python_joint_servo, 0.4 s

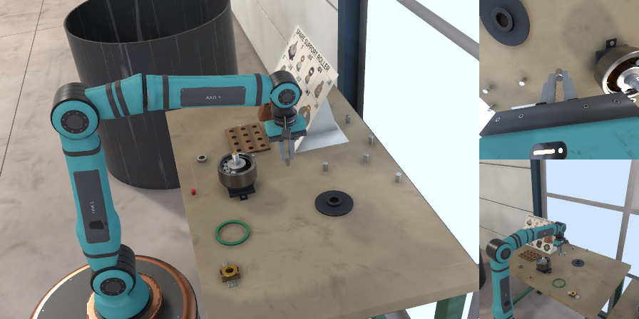R joints 2 -1 100 0 80 -91, 653 -16 116, 0 0 -100, -100 0 0, 14. Base. Camera 344 -1288 1063, 11 80 -59, 98 -20 -10
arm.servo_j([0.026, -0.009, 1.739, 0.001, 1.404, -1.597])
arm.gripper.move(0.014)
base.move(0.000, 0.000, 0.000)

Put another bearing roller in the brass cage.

arm.servo_j([0.002, -0.180, 1.866, 0.001, 1.455, -1.572])
arm.gripper.move(0.000)
